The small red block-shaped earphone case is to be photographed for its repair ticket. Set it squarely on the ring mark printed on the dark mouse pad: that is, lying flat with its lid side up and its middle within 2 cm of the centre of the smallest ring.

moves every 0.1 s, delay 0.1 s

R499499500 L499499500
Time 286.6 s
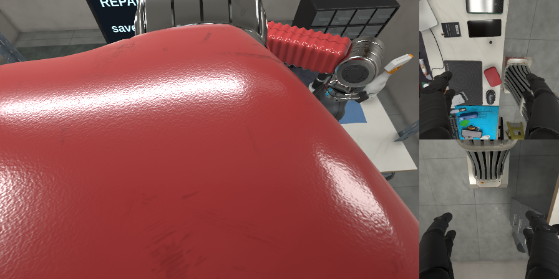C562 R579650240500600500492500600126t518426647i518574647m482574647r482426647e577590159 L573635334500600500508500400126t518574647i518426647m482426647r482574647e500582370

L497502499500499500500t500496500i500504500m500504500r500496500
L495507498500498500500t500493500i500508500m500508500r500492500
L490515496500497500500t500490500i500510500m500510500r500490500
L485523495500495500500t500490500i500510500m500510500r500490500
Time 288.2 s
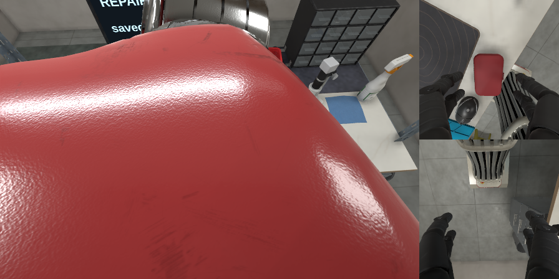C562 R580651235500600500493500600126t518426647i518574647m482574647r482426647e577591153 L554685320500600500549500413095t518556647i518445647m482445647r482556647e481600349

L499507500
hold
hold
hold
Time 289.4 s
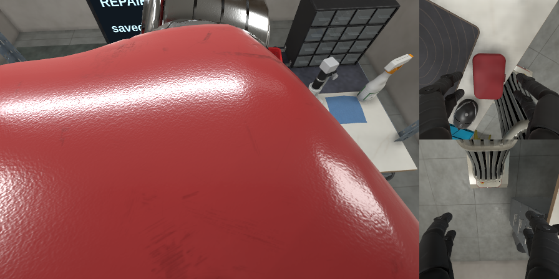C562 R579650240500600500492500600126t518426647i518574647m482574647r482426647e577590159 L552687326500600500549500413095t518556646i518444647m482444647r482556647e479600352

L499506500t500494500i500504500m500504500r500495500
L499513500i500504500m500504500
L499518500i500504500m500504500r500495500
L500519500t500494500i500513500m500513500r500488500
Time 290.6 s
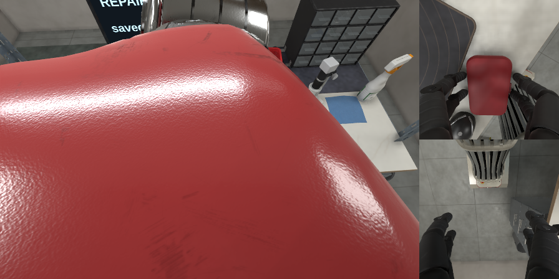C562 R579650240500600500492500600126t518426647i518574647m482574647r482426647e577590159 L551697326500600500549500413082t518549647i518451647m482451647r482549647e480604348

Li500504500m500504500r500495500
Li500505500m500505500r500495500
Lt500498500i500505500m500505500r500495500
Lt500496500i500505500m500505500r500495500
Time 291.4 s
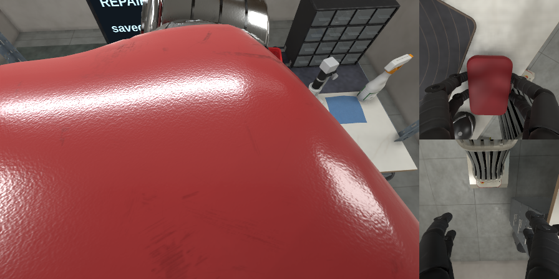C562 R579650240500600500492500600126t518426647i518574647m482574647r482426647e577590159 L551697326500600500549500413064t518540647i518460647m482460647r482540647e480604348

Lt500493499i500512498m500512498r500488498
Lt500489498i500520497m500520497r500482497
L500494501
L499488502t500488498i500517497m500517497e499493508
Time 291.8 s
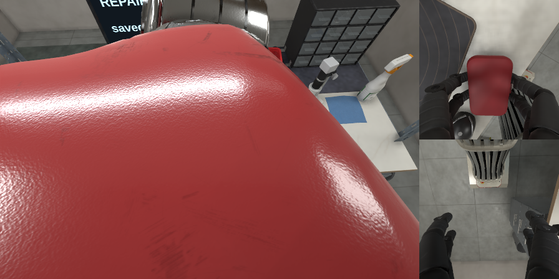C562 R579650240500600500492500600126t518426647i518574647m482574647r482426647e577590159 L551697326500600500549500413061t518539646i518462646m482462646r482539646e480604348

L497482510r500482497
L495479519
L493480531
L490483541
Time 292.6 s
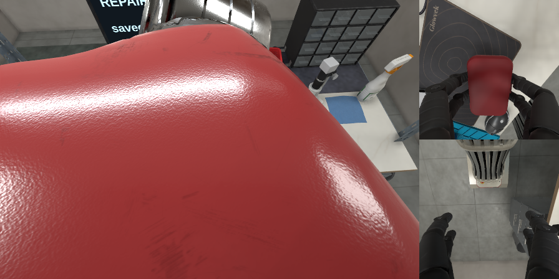C562 R579650240500600500492500600126t518426647i518574647m482574647r482426647e577590159 L545686352500600500549500413061t518539646i518462646m482462646r482539646e475587363

L491503538e499487508
L493504530
L494504523
L496504515
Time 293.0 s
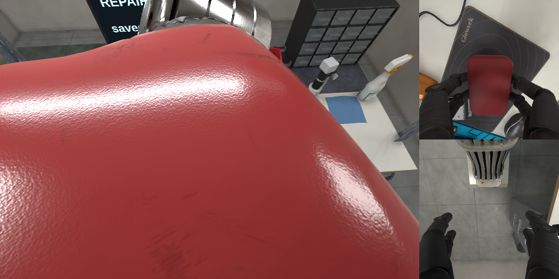C562 R579650240500600500492500600126t518426647i518574647m482574647r482426647e577590159 L542688368500600500550500413061t518539646i518462646m482462646r482539646e475581367

L497503508
hold
hold
L500498500
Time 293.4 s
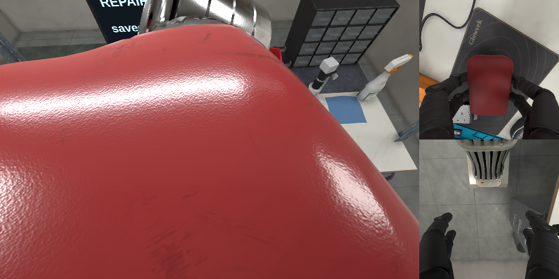C562 R579650240500600500492500600126t518426647i518574647m482574647r482426647e577590159 L541689371500600500550500413061t518539646i518462646m482462646r482539646e475581367

hold
L500500500
L499506500
L499511500
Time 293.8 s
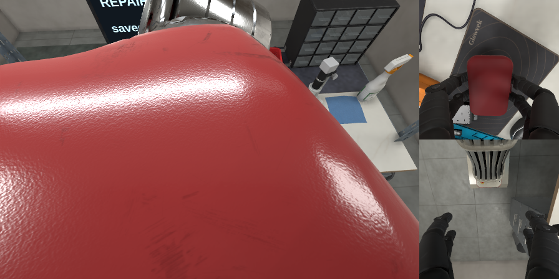C562 R579650240500600500492500600126t518426647i518574647m482574647r482426647e577590159 L541690371500600500550500413061t518539646i518462646m482462646r482539646e475581367

L500514500
L500514500
L500510500
L500506500
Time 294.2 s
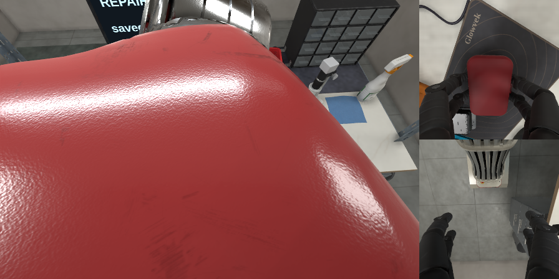C562 R579650240500600500492500600126t518426647i518574647m482574647r482426647e577590159 L541696371500600500550500413061t518539646i518462646m482462646r482539646e476586364

hold
hold
Li500516498m500516498r500483498
Lt500495499i500508499m500508499r500492499
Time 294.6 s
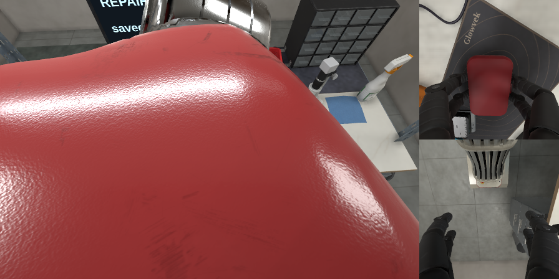C562 R580650241500600500492500600126t518426647i518574647m482574647r482426647e577590159 L541697371500600500550500413061t518539646i518462646m482462646r482539646e477587364

Lt500501500i500500501m500500501r500500501
Li500499500m500499500r500501500
hold
Lt500501500i500499500m500499500r500501500
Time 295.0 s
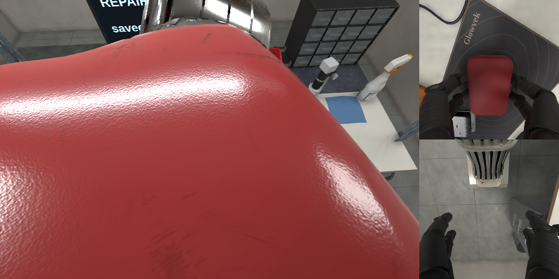C562 R579650241500600500492500600126t518426647i518574647m482574647r482426647e577590159 L541697371500600500550500413064t518540646i518460647m482460647r482540646e477587364

Li500499500m500499500r500502500
Lt500505500i500494500m500494500r500506500
Lt500508500i500490500m500490500r500510500
Lt500510500i500485500m500485500r500515500
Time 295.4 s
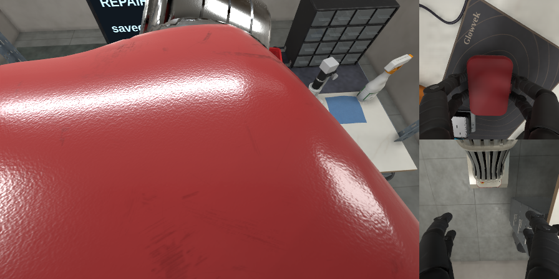C562 R579650241500600500492500600126t518426647i518574647m482574647r482426647e577590159 L541697371500600500550500413070t518543646i518458646m482458646r482543646e477587364

Lt500508500i500484499m500484499r500515499
Li500487499m500487499r500513499
Lm500496499
Lm500503501r500500501
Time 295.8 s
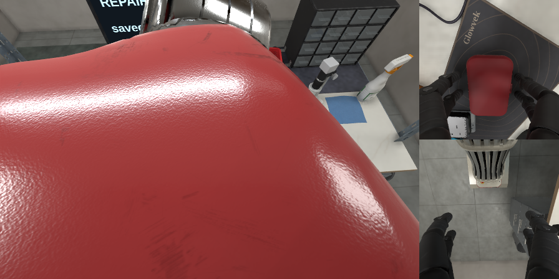C562 R579650240500600500492500600126t518426647i518574647m482574647r482426647e577590159 L541697371500600500550500413096t518553646i518441646m482441646r482559646e477587363

Li500503501m500506501r500494501
L499495500t500499500m500504501r500495501
L499490500t500494501i500511502m500510502r500490502
L500482500t500490501i500516502m500515501r500486502
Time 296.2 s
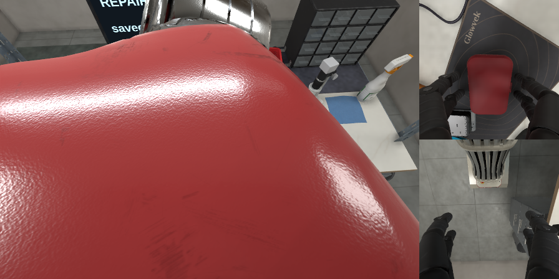C562 R579650240500600500492500600126t518426647i518574647m482574647r482426647e577590159 L541696371500600500550500413094t518552646i518442646m482445647r482556647e477586364

L500475500t500488500i500519501m500518500r500483501
L499468499t500506500i500498499m500495499r500503499
L497464496e494470516
L496466491
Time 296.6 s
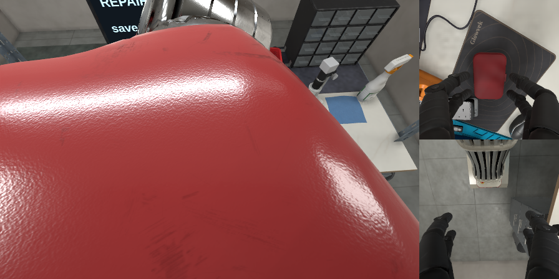C562 R579650240500600500492500600126t518426647i518574647m482574647r482426647e577590159 L540685370500600500550500413077t518547647i518454648m482455647r482546648e474579368

L495471486
L494480486i500498500
L495488489
L497494494
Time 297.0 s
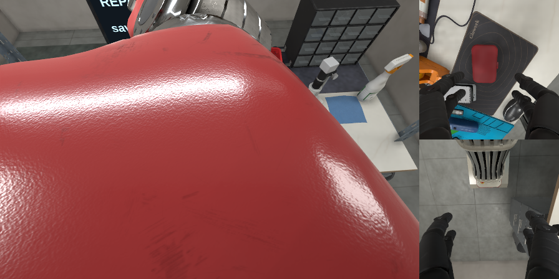C562 R579650240500600500492500600126t518426647i518574647m482574647r482426647e577590159 L538674365500600500550500413090t518553647i518447647m482447647r482553647e471569372

L498497497
hold
hold
hold
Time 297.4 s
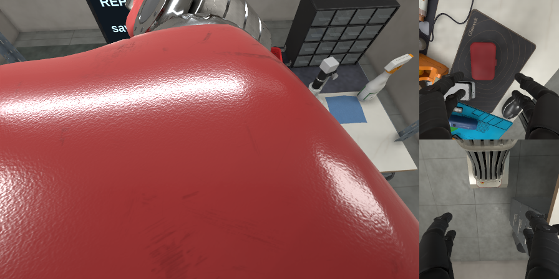C562 R579650240500600500492500600126t518426647i518574647m482574647r482426647e577590159 L538673364500600500550500413091t518553647i518447647m482447647r482553647e470568372

hold
hold
L500499500
hold
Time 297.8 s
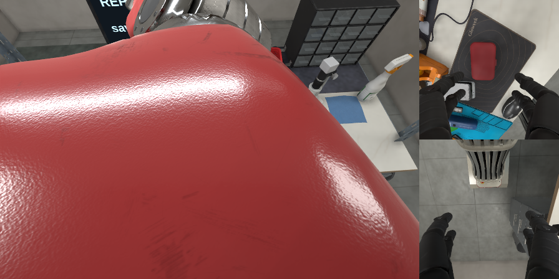C562 R579650240500600500492500600126t518426647i518574647m482574647r482426647e577590159 L538673364500600500550500413091t518553647i518447647m482447647r482553647e470568372

hold
hold
hold
hold
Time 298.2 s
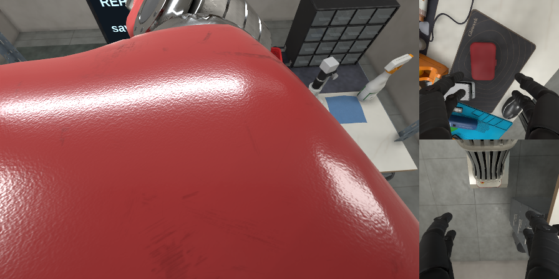C562 R579650240500600500492500600126t518426647i518574647m482574647r482426647e577590159 L538673364500600500550500413091t518553647i518447647m482447647r482553647e470568372

done
